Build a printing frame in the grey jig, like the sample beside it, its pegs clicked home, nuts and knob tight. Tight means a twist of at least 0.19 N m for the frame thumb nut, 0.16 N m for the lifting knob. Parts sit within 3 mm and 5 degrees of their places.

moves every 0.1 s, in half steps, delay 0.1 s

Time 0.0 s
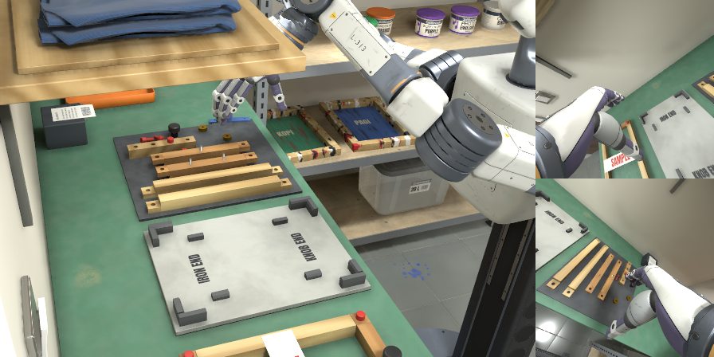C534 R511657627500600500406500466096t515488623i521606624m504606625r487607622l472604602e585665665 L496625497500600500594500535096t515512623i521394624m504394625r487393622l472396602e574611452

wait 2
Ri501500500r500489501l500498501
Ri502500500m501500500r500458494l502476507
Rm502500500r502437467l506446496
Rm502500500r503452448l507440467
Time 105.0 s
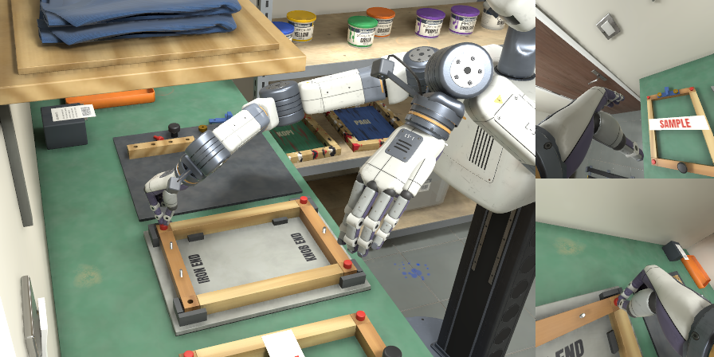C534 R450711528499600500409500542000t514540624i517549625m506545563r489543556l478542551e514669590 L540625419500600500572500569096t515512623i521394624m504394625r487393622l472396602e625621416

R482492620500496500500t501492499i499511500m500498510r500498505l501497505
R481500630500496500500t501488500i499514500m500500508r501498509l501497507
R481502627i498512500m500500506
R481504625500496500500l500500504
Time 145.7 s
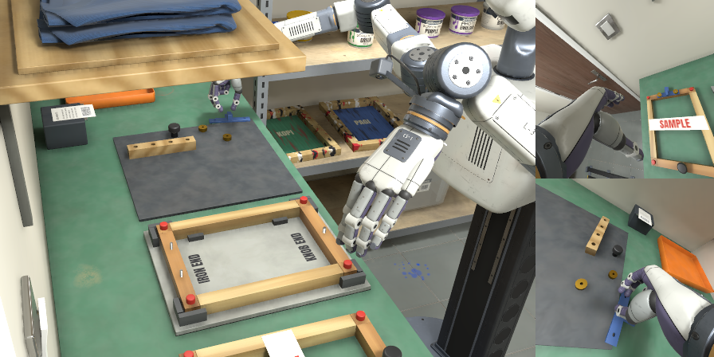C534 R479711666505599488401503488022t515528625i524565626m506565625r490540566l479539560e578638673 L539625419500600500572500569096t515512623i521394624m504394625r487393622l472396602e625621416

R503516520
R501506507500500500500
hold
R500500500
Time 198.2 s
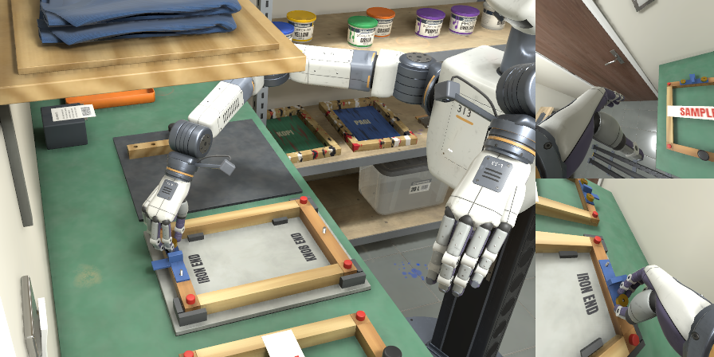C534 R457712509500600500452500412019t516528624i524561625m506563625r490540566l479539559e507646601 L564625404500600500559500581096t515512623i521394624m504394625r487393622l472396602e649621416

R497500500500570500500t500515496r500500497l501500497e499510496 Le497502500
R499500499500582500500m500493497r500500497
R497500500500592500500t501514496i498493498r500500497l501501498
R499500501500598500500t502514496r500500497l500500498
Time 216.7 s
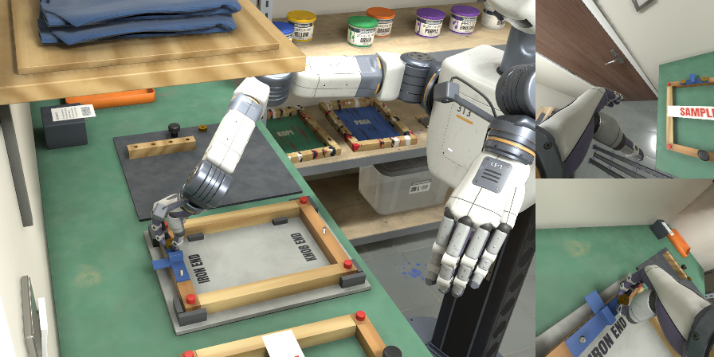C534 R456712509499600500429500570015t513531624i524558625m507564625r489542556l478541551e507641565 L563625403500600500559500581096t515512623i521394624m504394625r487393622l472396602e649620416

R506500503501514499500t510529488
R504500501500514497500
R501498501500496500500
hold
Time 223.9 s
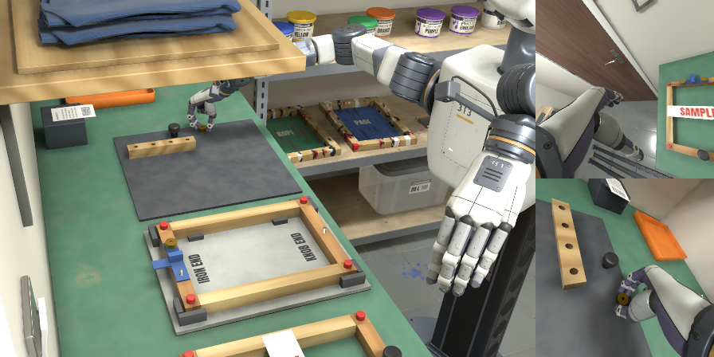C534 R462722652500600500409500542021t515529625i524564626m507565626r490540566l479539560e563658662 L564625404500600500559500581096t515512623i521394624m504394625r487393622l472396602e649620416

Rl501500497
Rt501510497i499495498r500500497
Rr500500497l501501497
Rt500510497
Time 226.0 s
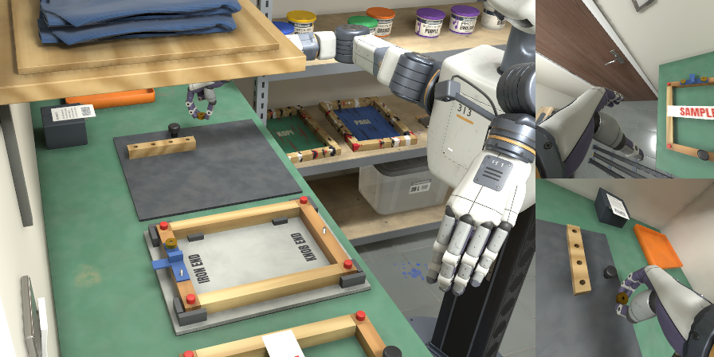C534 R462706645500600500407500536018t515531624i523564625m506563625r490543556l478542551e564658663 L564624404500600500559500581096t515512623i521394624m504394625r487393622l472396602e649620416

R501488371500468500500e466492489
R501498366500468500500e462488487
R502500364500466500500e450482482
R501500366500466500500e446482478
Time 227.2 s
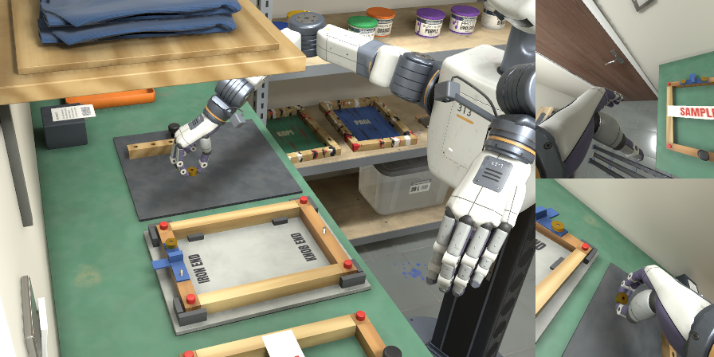C534 R463703563500600500405500468018t515531624i523564625m506563625r490543556l478542551e531645644 L564625404500600500559500581096t515512623i521394624m504394625r487393622l472396602e649620416

R501498366500468500500e435470415
R501500366499468501500
R499498364499468501500
R502500367500468500500
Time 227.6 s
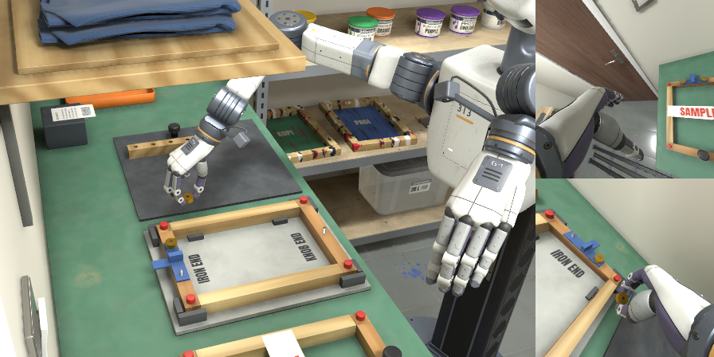C534 R463703535500600500415500447018t515531624i523564625m506563625r490543556l478542551e517640626 L564625404500600500559500581096t515512623i521394624m504394625r487393622l472396602e649620416

R501498366500468500500
R499500367499468501500e463490390
R501500368499468501500e471492390
R501498371499468501500e478496388
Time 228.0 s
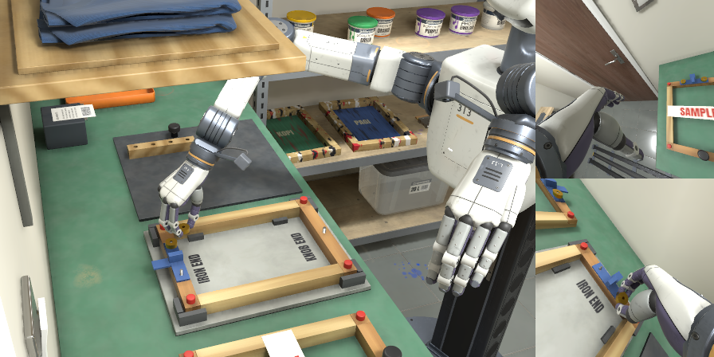C534 R464703508500600500429500429018t515531624i523564625m506563625r490543556l478542551e508637605 L564625404500600500559500581096t515512623i521394624m504394625r487393622l472396602e649620416

R501504394500474500500
R501512431497484500500
R500516466497492500500
R499508487499496501500
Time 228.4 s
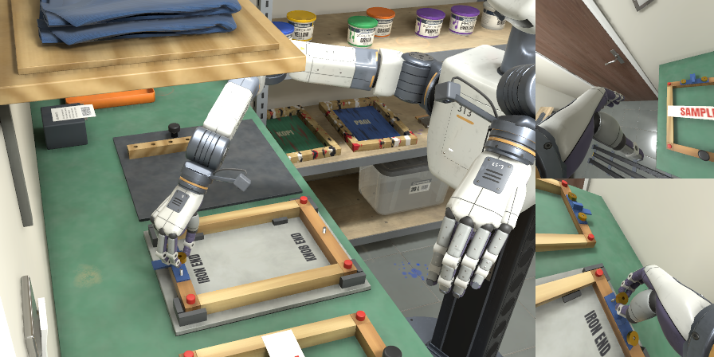C534 R464705489500600500442500419018t515531624i523564625m506563625r490543556l478542551e505638586 L564625403500600500559500581096t515512623i521394624m504394625r487393622l472396602e649620416

hold
R500500500
hold
hold
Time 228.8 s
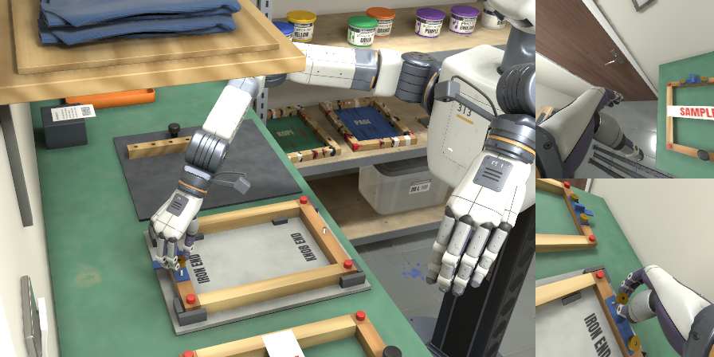C534 R464705488500600500443500418018t515531624i523564625m506563625r490543556l478542551e505639584 L564625404500600500559500581096t515512623i521394624m504394625r487393622l472396602e649620416

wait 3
R501502501
R503504503
R504506504
R504506504
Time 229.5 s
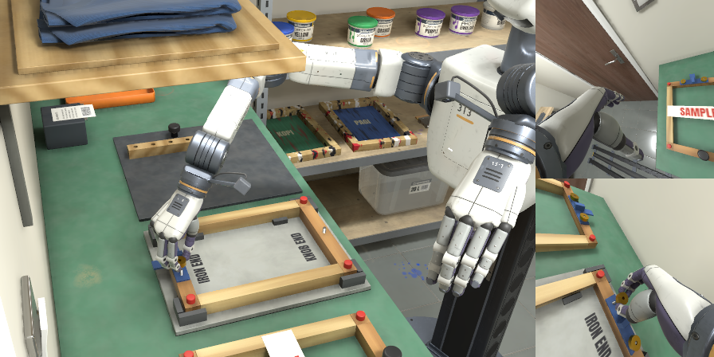C534 R464706488500600500443500418018t515531624i523564625m506563625r490543556l478542551e505639584 L564625403500600500559500581096t515512623i521394624m504394625r487393622l472396602e649620416

R503508503
R501510501
R500512500
R500510500
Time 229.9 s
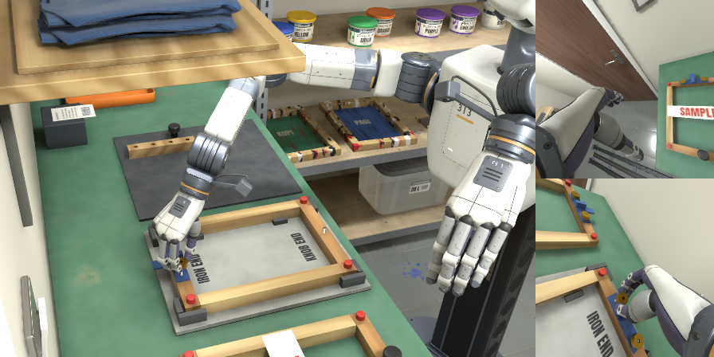C534 R465708489500600500443500418018t515531624i523564625m506563625r490543556l478542551e505639585 L564625404500600500559500581096t515512623i521394624m504394625r487393622l472396602e649620416

R500508500
R500508500
R500508500
R500510500
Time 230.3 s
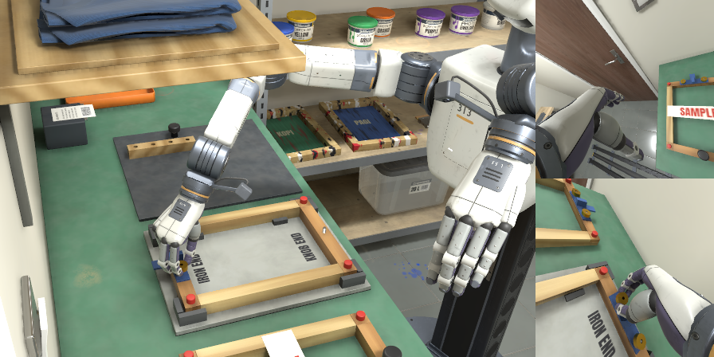C534 R465710489500600500443500418018t515531624i523564625m506563625r490543556l478542551e505640585 L564625404500600500559500581096t515512623i521394624m504394625r487393622l472396602e649620416

R500510500
R500508500
R500504500t500513496i499492498m500494498
hold
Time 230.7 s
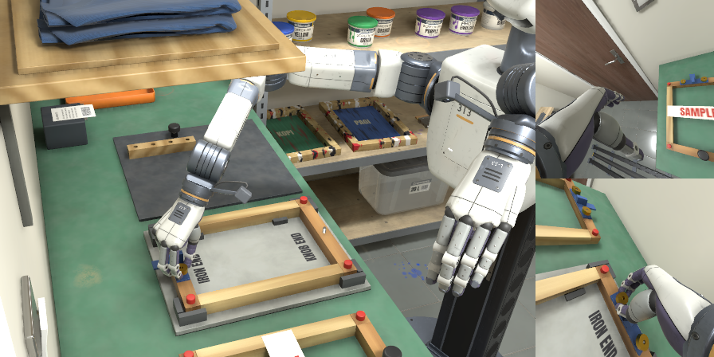C534 R465711489500600500443500418018t515531624i523565625m506563625r490543556l478542551e505641584 L564625404500600500559500581096t515512623i521394624m504394625r487393622l472396602e649620416

hold
hold
R499500499
R497500497501506499500
R499500496500532497500e500504492
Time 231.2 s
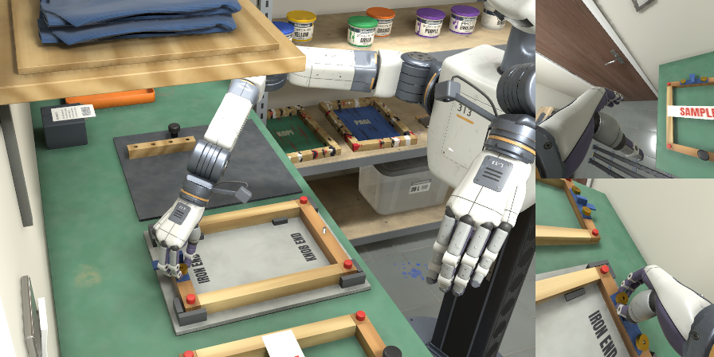C534 R465711489500600500442500418018t515531624i523564625m506563625r490543556l478542551e505641584 L564625404500600500559500581096t515512623i521394624m504394625r487393622l472396602e649620416

R500500497501560499500e500518489
R499500499500580500500
R499500499500590500500
R499500499501596501500
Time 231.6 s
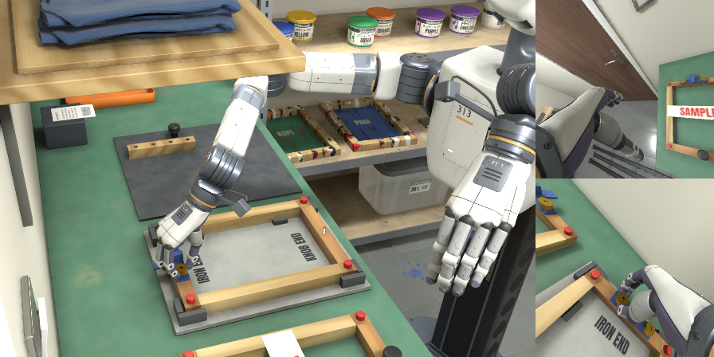C534 R465711488501600500414501450018t513531624i523563625m506563625r490543556l478542551e505644581 L564625404500600500559500581096t515512623i521394624m504394625r487393622l472396602e649621416

R499500499501600501500t503514496i499494498
R499500499501600501500e512504411
R497500500500600500500
R500500500501578501500t501507498i500497499m500497499
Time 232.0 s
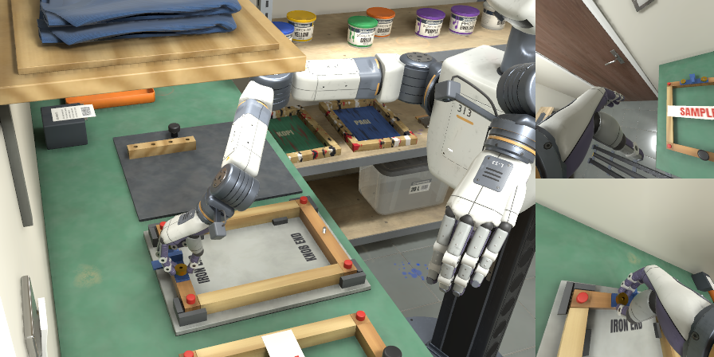C534 R464711488500600499401501516018t513531624i523563625m506563625r490543556l478542551e506645567 L564624404500600500559500581096t515512623i521394624m504394625r487393622l472396602e649620416

R500500500501540501500t499500500i500500501m500500501
R499500501501488499500t500498500i500502500m500502500
R499500501501436499500t500496500i500504500m500504500e485486561
R500500503500402500500
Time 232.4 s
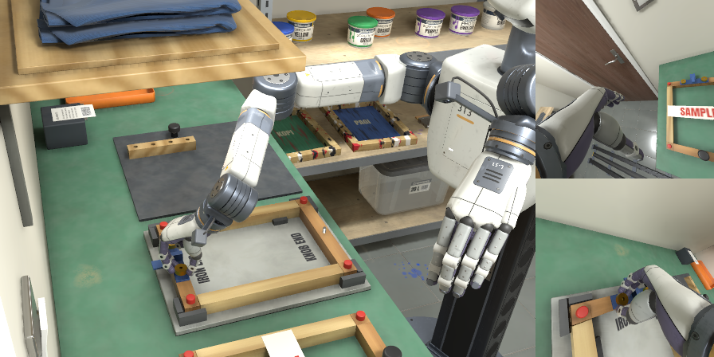C534 R464711488500600500405500531022t513528624i524565625m506565626r490543556l478542551e508646558 L564625403500600500559500581096t515512623i521394624m504394625r487393622l472396602e649620416

R501500501500390500500i500501500e485488598 Le499500501
R501500501499388499500t501499500i500501500r500499502l500500502
R501500499499390499500t502499500m500501500r500498506l500499503e498498576
R500500500497398500500r500498504l501497504e499494555 Le500498500
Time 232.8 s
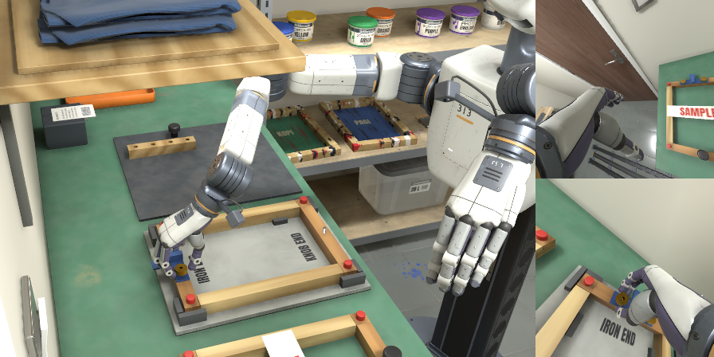C534 R465711488501600501409501458027t513526624i524568625m506568626r490543557l478542552e505644576 L564625404500600500559500581096t515512623i521394624m504394625r487393622l472396602e649620416

R499498499499410501500r500497504l501498505
R497498500499422501500r500498504l500500503
R499498499497426500500l500500503
R499500501499428499500
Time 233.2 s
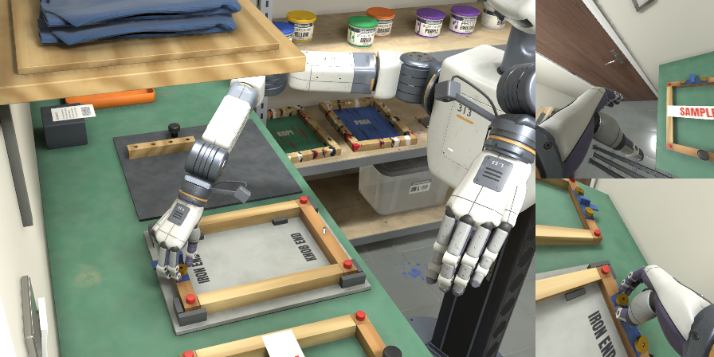C534 R465711488500600501450501413028t515525624i524568625m506569626r490539563l478540557e505644584 L564625404500600500559500581096t515512623i521394624m504394625r487393622l472396602e649620416

R499500499500426500500r500500502e503554483
R501500499500424500500t500505500i500495500m500494499r500501502l501500501e504566465
R500502500500416500500e510570439
R499502501500412500500t500505500i500495500m500494500
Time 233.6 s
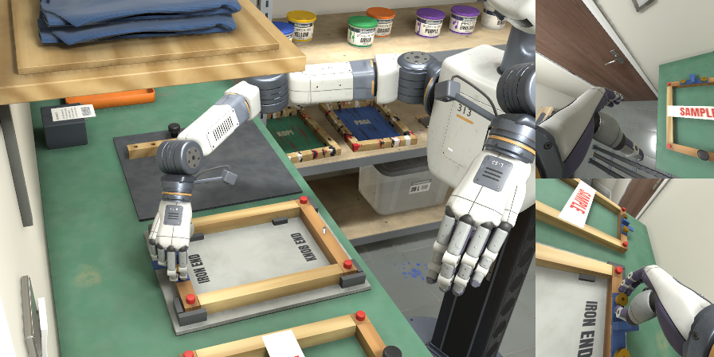C534 R464711488501600501500501400023t515528624i524565625m506565625r490540566l479539559e505654581 L564625404500600500559500581096t515512623i521394624m504394625r487393622l472396602e649620416

R501502501500438500500t500499500i500495500m500501500
R501500499499478501500t500501500i500499500m500499500
R500500500500528500500t500508498i499498499m500497498r500500499l500500499
R499500501500570500500t501514497i499496498m500494498r500500497l500500497
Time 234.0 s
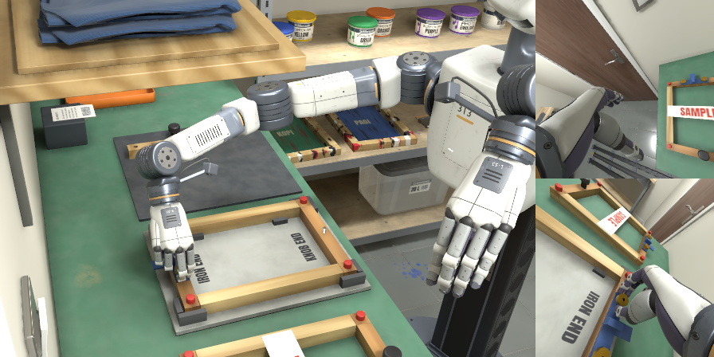C534 R464711488500600500532500405021t515527625i524562626m506564625r490540566l479539559e507660569 L564625403500600500559500581096t515512623i521394624m504394625r487393622l472396602e649620416

R499500501500588500500t501509498i499497499m500497499
R500498500499586501500t501508498i499496499m499495499r500500497l501500497
R500498500499582501500t501509498i499495499m499494498r500500497
R500500500500582500500t501511497i499494498m499493497l500501498
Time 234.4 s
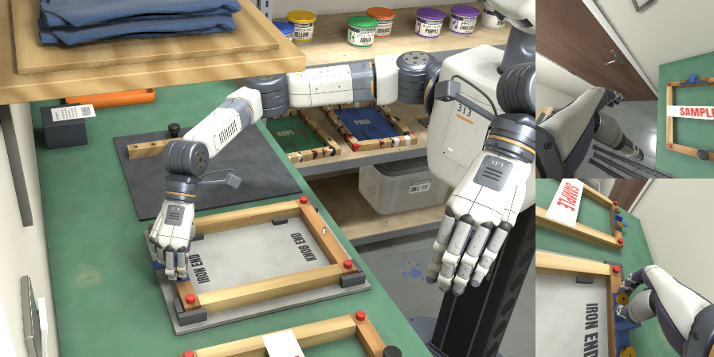C534 R464711488500600501475501403019t515530624i523563625m506564625r491540562l479539556e506659583 L564625404500600500559500581096t515512623i521394624m504394625r487393622l472396602e649620416

R499500501500584500500t501512496m500493497r499500497l500500498
R499500501500586500500t502513496i499494498l500500498
R500500500500594500500r500501497l500501498
R500498500500602500500t501512497i499493498m500492497l500501498
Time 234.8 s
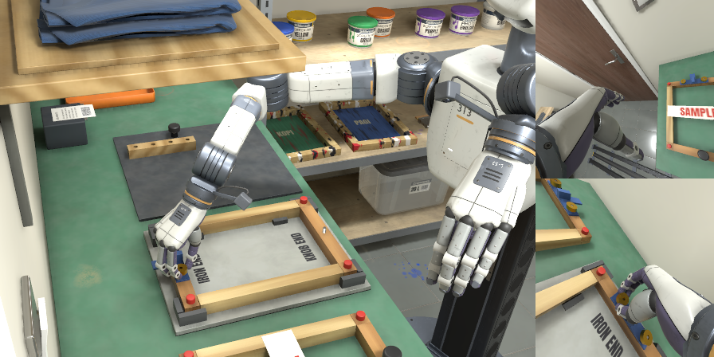C534 R465712488500600500426500433018t515530624i523563625m506564625r490540559l479540553e506656585 L564625403500600500559500581096t515512623i521394624m504394625r487393622l472396602e649620416

R497498500500608500500r500501498
R497498500500612500500
R499498501500614500500t501510497i499495498m499494497r499501499l500501499
R501498501501606501500t501507498i500498499m499497498r500501499e519504395
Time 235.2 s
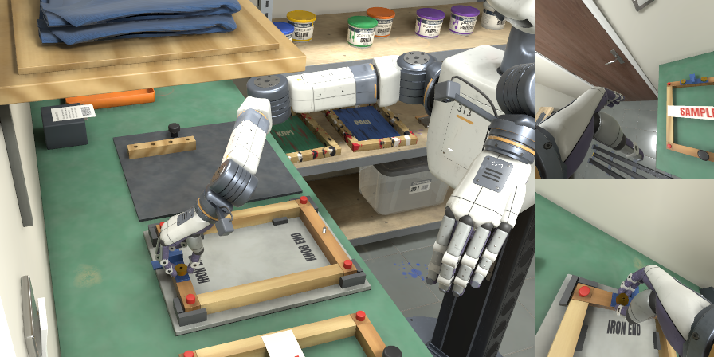C534 R464711488501600499400501503018t515529624i524562625m507563625r490541557l479541552e506657572 L564625403500600500559500581096t515512623i521394624m504394625r487393622l472396602e649620416

R501500501501568501500t500502500i500499500m500499500r501500500
R501498501500520500500t500499500i500501500m501501500r500499501l500499501
R500498503500460500500t500497500i500503500m501503500
R500500503500416500500t500496500i500504500m500504500
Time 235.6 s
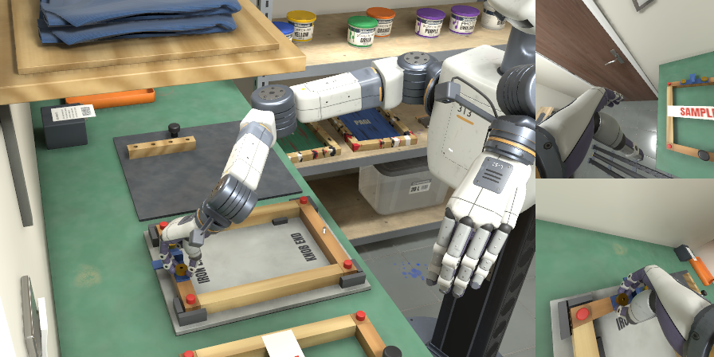C534 R464711488500600499407500538021t515528625i524563625m507565625r490541557l478541552e509658559 L564625403500600500559500581096t515512623i521394624m504394625r487393622l472396602e649620416

R500502503500394500500t500497500e482490598
R501502501500386500500i500502500r500500501
R501500499500386500500i500502500r500500502l501499504
R501500499499392499500r500501504l501499503e497492565
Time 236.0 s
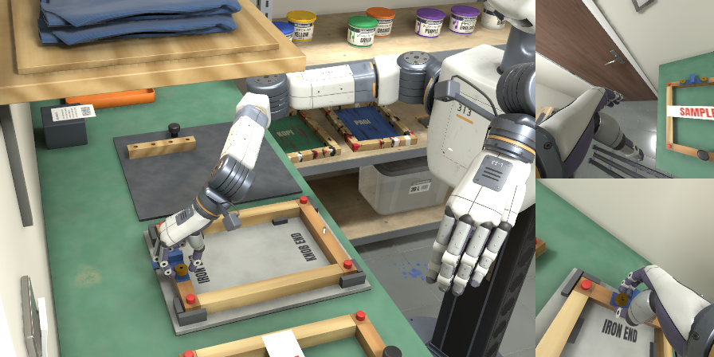C534 R464712488500600501406500466028t515525624i524567625m507568625r490540558l478540552e506657576 L564625404500600500559500581096t515512623i521394624m504394625r487393622l472396602e649620416

R500498500499402499500r500500504
R499498501497412500500t500501500l500500502
R500498500497418500500r500500502
R499500499497420500500r500500502l500500502e501508493
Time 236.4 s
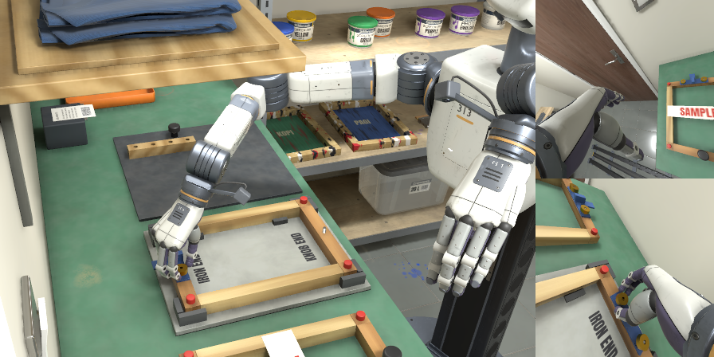C534 R464711488501600501447501415028t515525624i524568625m507568625r490540562l478539556e506656586 L564625404500600500559500581096t515512623i521394624m504394625r487393622l472396602e649620416

R499500499500420500500r500500502l500500502
R500500500500416500500t500505500i500496500m500495500r500500503l501500503
R501500499500410500500
R500502500499412501500t500505500i500496500m500495500
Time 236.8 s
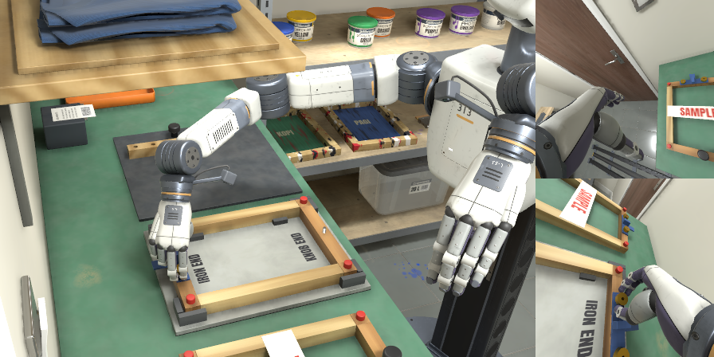C534 R464711489501600501502501400023t515528625i524566625m507566625r490540565l479539559e506659581 L564625404500600500559500581096t515512623i521394624m504394625r487393622l472396602e649620416

R501500499497442500500t500502500i500501500m499500500
R500500500500482500500t500505499i499499500m500498499r500500499l500500499
R499500501501534501500t500511497i499496499m500495498r500500497l500500497
R499500501501572501500t501512497e490492578
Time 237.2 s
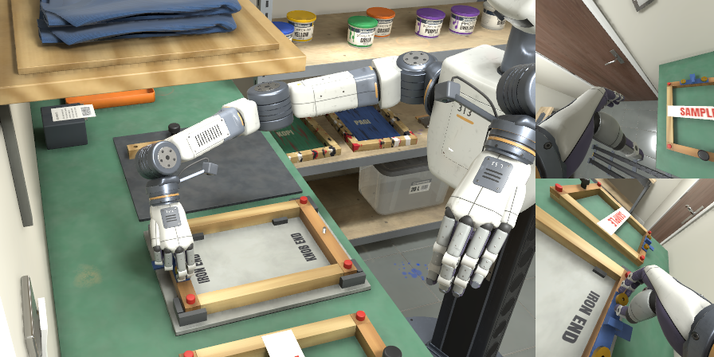C534 R464711488500600501532500405020t516529625i523564625m506564625r490541565l479539559e507660569 L564625403500600500559500581096t515512623i521394624m504394625r487393622l472396602e649620416

R501498501497566500500t500508497i500498499m499496498r500500497l501500497
R501498499497534500500t501509497i500497499m499495498r500500497
Rr500500497l500500498
Ri499497499r500500497l500500498
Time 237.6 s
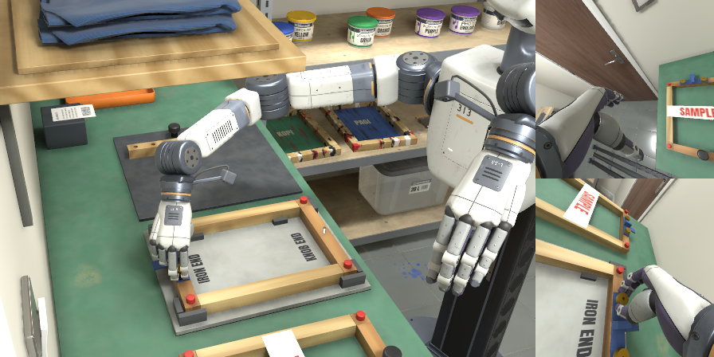C534 R464712488500600500496500400019t515530624i524563625m506564625r490540561l479539556e506659581 L564625404500600500559500581096t515512623i521394624m504394625r487393622l472396602e649620416

Rt502510497i499497499m500495498r500500497l500500498
R500498500500508500500t502513497i499496499m500494498l500501498
R500498500500536500500t502510497i500497499m500495498r500501498l500501498
R500498500500564500500t502509498
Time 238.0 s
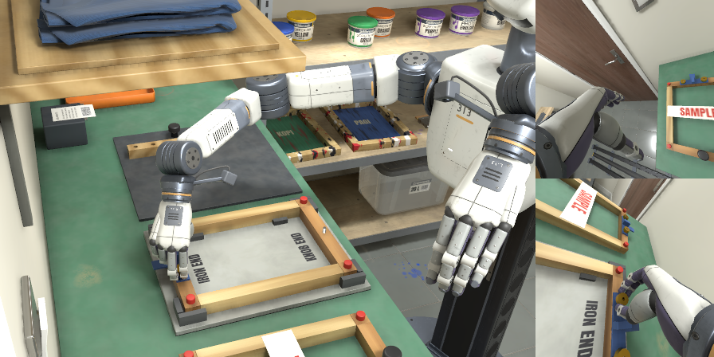C534 R464712488500600500492500400018t515530624i523563625m506563625r490540558l479540553e506659581 L564625404500600500559500581096t515512623i521394624m504394625r487393622l472396602e649620416

R500500500500578500500r499501498l500501499
R501500499500582500500r499501499l500501499e501500513
R501498499500584500500t502511497i499496499
R500500500500592500500t502512497i499495499m500494498r500502499
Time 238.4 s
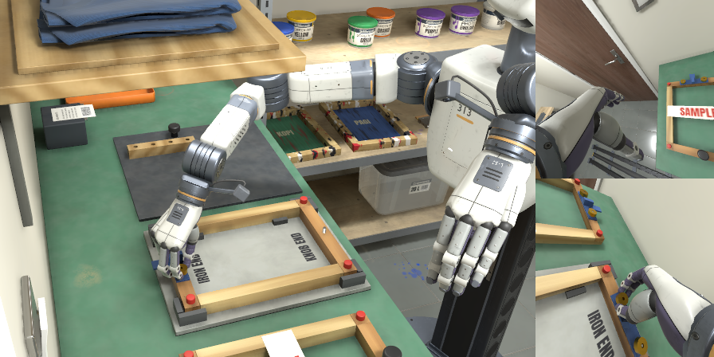C534 R464712488500600500442500419018t515530624i524563625m506563625r490542557l478541551e506656586 L564625404500600500559500581096t515512623i521394624m504394625r487393622l472396602e649620416

R500500500500600500500t502513497m500493498
R501498499500606500500
R499500499500610500500
R499500499501612499500m500493497e511504401
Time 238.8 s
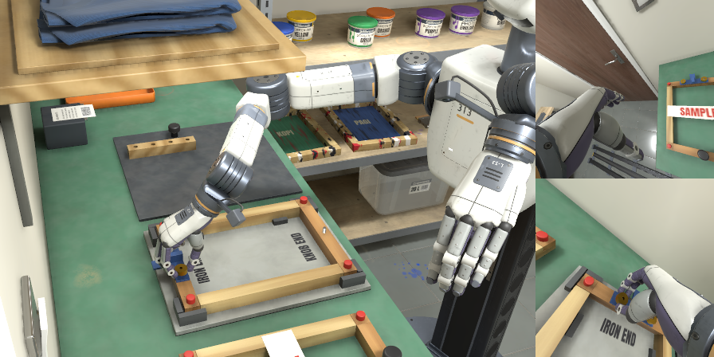C534 R464711488500600499403500475018t515531624i524563625m506563625r490543556l478542551e506658579 L564625404500600500559500581096t515512623i521394624m504394625r487393622l472396602e649620416

R500500500501614499500t503512496m500494497
R500500500503586500500t501506498i499498499m500497499
R501500501503542500500t500501500i500501500m500501500
R501500501501486499500t500498500i500503500m500502500
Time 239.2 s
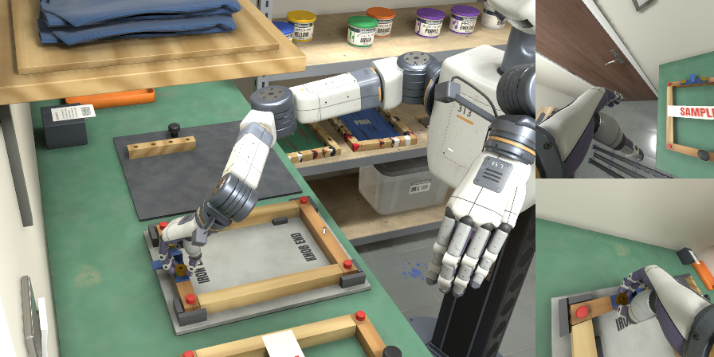C534 R464712488500600499408500540019t514530624i524563625m506563625r490543556l478542551e509659561 L564625403500600500559500581096t515512623i521394624m504394625r487393622l472396602e649620416

R500500503501432499500t501496500i500505500m500504500e483490562
R500500503501400499500
R500500503500390500500i500501500
R501502501499390499500t500499500m500501500r500499501l500500501
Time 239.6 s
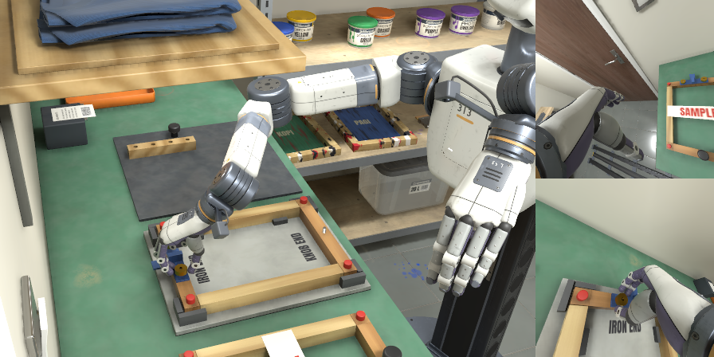C534 R464711488500600500400500493027t515526624i524568625m506567625r490543556l478542551e507658570 L564625404500600500559500581096t515512623i521394624m504394625r487393622l472396602e649620416

R500502500499390499500m500501500r500498504l500500503e496494572
R500500500500396500500i500501500r500499503l500499503e497484551
R499500501500406500500r500499506l501498505
R499500501499414499500l501498504
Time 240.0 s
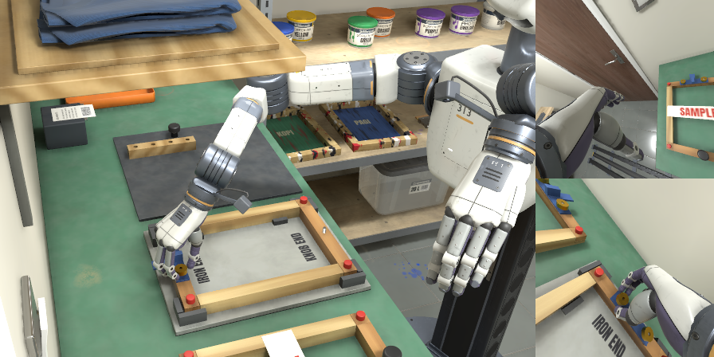C534 R465711488500600501431501427028t515525624i524568625m506569625r490542559l478541554e506657584 L564625404500600500559500581096t515512623i521394624m504394625r487393622l472396602e649620416

R500502500499418499500r500500503l500500503
R499500499499420499500r500500502l500500502
R499500499499418499500t500505500i500497501m500495500r500499503l500500502
R500502500500412500500
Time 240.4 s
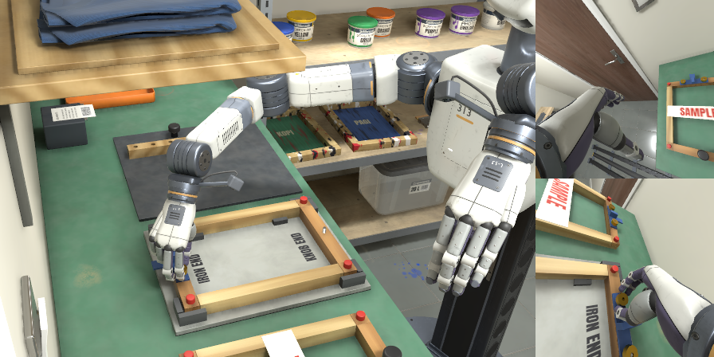C534 R464711488501600501482501402028t515526624i524568625m506568625r490541564l478540558e506659584 L564625404500600500559500581096t515512623i521394624m504394625r487393622l472396602e649620416

R500500500499406501500t500505500i500495500m500495500
R501500499499430501500t500499500i500494500m500495500
Rt500501500i500498500m500499500
R501500501500520500500t500508498i499498499m500498499r500500499l501500499e494494525
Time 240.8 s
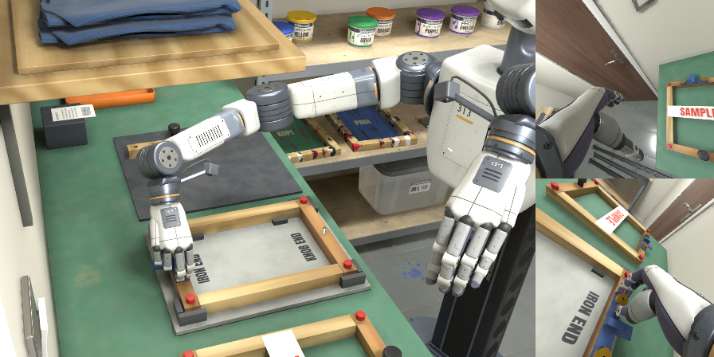C534 R464711488500600500534500406020t515528625i524563626m506562626r490540566l478539559e507661570 L564625403500600500559500581096t515512623i521394624m504394625r487393622l472396602e649620416

R500500503500564500500t501515496i499497498m500497498r500500497l501500497
R500500503500586500500t501517495i499494498m500495497
R500500500500586500500t502512497m500495498r500500497l501500497
R500498500500582500500t502509498r500500497
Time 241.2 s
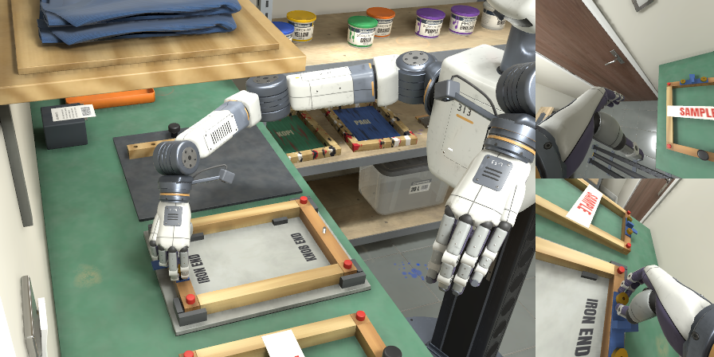C534 R464712489500600501492501400018t514531624i524564625m506564625r490540563l479539557e506660580 L564625404500600500559500581096t515512623i521394624m504394625r487393622l472396602e649620416

R500498500500582500500t502510497m500494498r500500497l500500498
R500500500500582500500t502509497i499494498m500495498r500500497l500500498
R500500500500584500500t503512497m500494498r500500497l500500498
R500500500500592500500t503513496i498493498m500493497l500501498
